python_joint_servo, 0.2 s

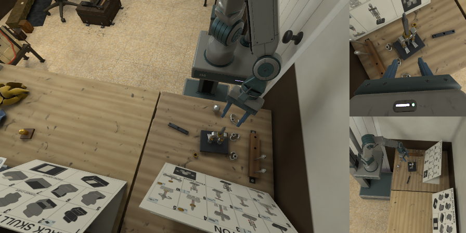R joints 37 13 61 132 123 -35 92, 470 70 954, 39 -17 -91, -41 -91 -1, 56. Torso joints 476. Base. Camera 760 -78 1526, -40 -11 -91, -21 98 -2
arm.servo_j([0.648, 0.235, 1.060, 2.311, 2.154, -0.616, 1.597])
arm.gripper.move(0.056)
torso.move(0.476)
base.move(0.000, 0.000, 0.000)

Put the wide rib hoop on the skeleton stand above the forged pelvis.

arm.servo_j([0.515, 0.278, 0.999, 2.321, 2.126, -0.694, 1.851])
arm.gripper.move(0.060)
